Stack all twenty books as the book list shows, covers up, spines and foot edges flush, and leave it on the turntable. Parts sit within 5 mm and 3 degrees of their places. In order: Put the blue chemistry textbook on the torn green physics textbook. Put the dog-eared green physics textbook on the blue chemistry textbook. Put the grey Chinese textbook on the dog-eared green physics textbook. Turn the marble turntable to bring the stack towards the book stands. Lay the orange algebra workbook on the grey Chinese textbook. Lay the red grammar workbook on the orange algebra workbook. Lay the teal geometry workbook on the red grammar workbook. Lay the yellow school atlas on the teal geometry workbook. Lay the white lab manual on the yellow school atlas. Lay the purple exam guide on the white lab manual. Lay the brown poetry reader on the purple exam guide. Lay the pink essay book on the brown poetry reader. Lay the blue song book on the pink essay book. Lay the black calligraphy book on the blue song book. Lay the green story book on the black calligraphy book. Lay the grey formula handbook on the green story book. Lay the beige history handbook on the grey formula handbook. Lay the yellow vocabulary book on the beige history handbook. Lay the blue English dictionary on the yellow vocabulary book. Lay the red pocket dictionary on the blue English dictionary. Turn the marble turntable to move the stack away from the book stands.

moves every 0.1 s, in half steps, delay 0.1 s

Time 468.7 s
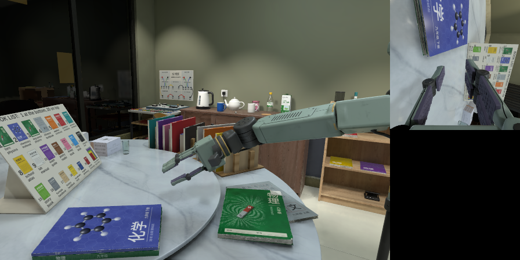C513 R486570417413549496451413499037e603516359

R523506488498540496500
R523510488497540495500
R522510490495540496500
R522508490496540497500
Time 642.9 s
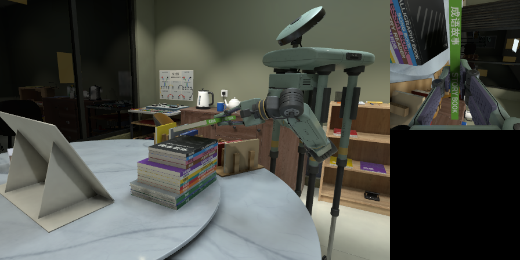C513 R525539466421527555480404519015e627570488

R475516429521490523500
R479512448518492517500
R488504473
R495500491
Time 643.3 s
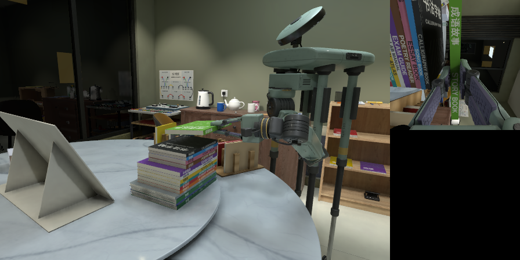C513 R520543452415508553493400504015e620574489

R500494500501498502500
hold
hold
hold
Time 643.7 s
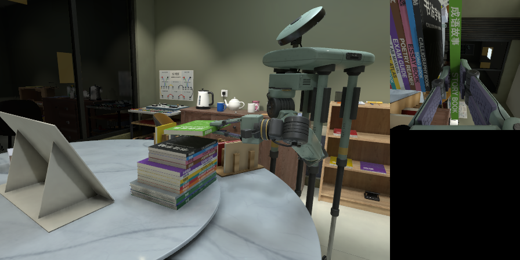C513 R520543452415507552493400503015e619574489

hold
R501496502502502504500
hold
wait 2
R488514486502498504500
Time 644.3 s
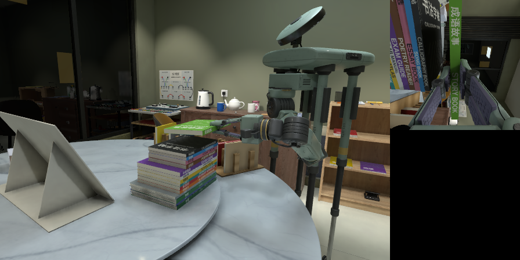C513 R520543452415507553494400503015e619574489

R475530470504498507500
R466544462505500509500
R468544465503500510500
R478540476
